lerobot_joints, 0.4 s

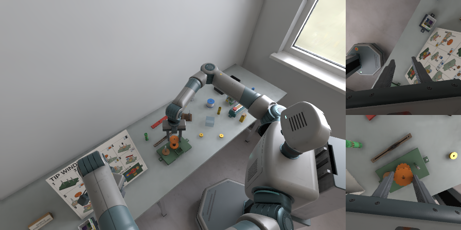R joints 96 30 -97 109 -87 84 -34, 555 -100 111, 0 0 -100, -92 -40 0, 57. L joints 129 42 -123 86 -62 88 134, 640 338 311, -1 0 -100, 99 16 -1, 50. Torso joints 657. Base. Camera 337 460 1077, 24 -59 -77, -93 -36 -1
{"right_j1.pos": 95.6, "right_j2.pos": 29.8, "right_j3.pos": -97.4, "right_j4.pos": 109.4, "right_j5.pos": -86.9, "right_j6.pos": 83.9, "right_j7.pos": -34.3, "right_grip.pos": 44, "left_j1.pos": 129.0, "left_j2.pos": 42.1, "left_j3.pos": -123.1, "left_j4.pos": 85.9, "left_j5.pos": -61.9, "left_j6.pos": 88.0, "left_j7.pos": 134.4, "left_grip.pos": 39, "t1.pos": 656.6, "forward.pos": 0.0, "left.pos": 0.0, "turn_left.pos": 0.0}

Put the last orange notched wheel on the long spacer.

{"right_j1.pos": 94.6, "right_j2.pos": 29.7, "right_j3.pos": -97.8, "right_j4.pos": 109.5, "right_j5.pos": -88.1, "right_j6.pos": 83.3, "right_j7.pos": -34.1, "right_grip.pos": 40, "left_j1.pos": 129.0, "left_j2.pos": 42.1, "left_j3.pos": -123.1, "left_j4.pos": 85.9, "left_j5.pos": -61.9, "left_j6.pos": 88.0, "left_j7.pos": 134.4, "left_grip.pos": 39, "t1.pos": 656.6, "forward.pos": 0.0, "left.pos": 0.1, "turn_left.pos": 0.0}
